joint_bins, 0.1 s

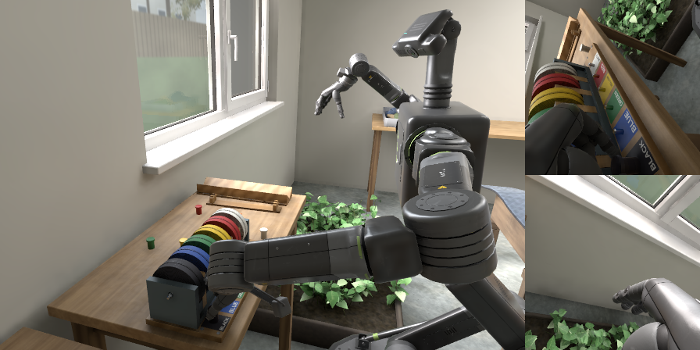R joints 116 98 -73 123 -99 99 -136, 329 -469 305, 0 0 -100, 91 -42 0, 96, tips 15 -12 123, 21 106 124, 4 106 125, -13 107 122, -28 104 102. L joints 92 86 -106 87 138 -54 -122, 440 460 48, 47 0 -88, 0 100 0, 10, tips 15 -29 124, 16 -62 125, 7 -45 63, -10 -43 56, -22 -41 51. Torso joints 254. Base. Camera 191 988 534, 26 -91 -33, -96 -28 1

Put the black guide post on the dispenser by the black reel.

128 128 128 128 128 128 128 255 128 128 128 128 128 128 128 128 128 128 128 128 128 128 128 128 128 128 128 128 128 128 0 128 128 128 128 128 128 128 128 128 128 128 128 128 128 128 128 128 128 128
